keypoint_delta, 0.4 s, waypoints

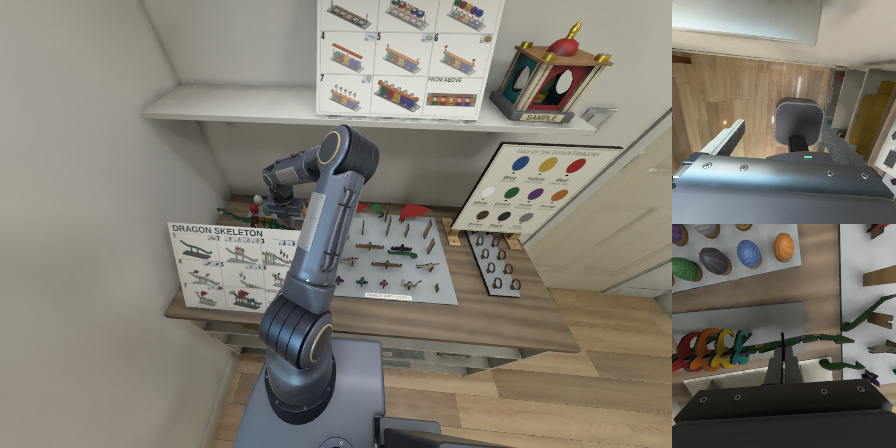R -171 633 539, 0 100 0, 98 0 -18, 3. L -450 439 -222, 0 100 0, 7 0 100, 110. Base. Head -86 49. Camera 762, 0 76 65, 100 0 0

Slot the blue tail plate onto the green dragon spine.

R500512500505500500496500502 B500500500 E500500
